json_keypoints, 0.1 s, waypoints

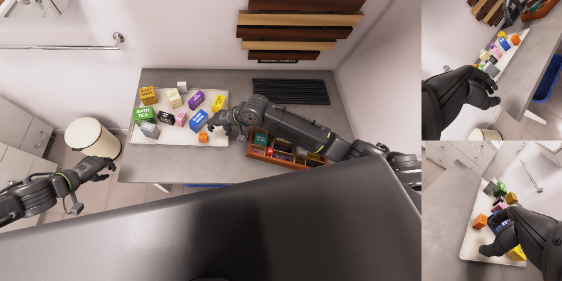R 411 -107 111, -1 -1 -100, 55 83 -1, 47, tips 12 9 104, 20 69 105, 6 69 105, -8 34 56, -18 33 50. L 323 284 140, 8 -6 -99, -78 61 -10, 12, tips 13 -26 105, 20 -52 105, 6 -51 105, -9 -34 56, -18 -33 50. Base. Head -12 66. Camera 111 -11 729, 40 -8 -91, -20 -98 0
{"right": {"points": [411.5, -106.0, 231.1, 392.0, -135.2, 111.6, 429.1, -79.3, 110.7], "thumb": [12.3, 9.2, 104.4], "index": [20.2, 69.4, 105.4], "middle": [5.7, 68.6, 105.2], "ring": [-8.4, 33.8, 55.5], "little": [-17.7, 33.3, 49.8]}, "left": {"points": [313.0, 291.2, 259.7, 310.3, 293.8, 138.7, 335.7, 273.9, 142.1], "thumb": [12.5, -26.5, 104.5], "index": [20.1, -51.8, 104.8], "middle": [5.7, -51.2, 105.1], "ring": [-8.6, -33.7, 55.6], "little": [-18.3, -33.0, 50.0]}, "base": [0.0, 0.0, 0.000], "head": [-0.202, 1.151]}

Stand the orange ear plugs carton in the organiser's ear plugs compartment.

{"right": {"points": [433.5, -48.1, 204.0, 423.6, -80.4, 84.2, 443.9, -17.0, 83.9], "thumb": [12.2, 9.3, 104.4], "index": [20.2, 69.6, 105.4], "middle": [5.7, 68.1, 105.3], "ring": [-8.5, 33.8, 55.7], "little": [-18.3, 33.4, 49.0]}, "left": {"points": [312.6, 290.8, 260.0, 310.1, 293.3, 139.0, 335.2, 273.6, 142.3], "thumb": [12.6, -26.3, 104.1], "middle": [5.7, -50.8, 104.4], "ring": [-8.6, -33.7, 55.7], "little": [-17.9, -32.1, 49.5]}, "base": [0.0, 0.2, 0.000], "head": [-0.201, 1.136]}
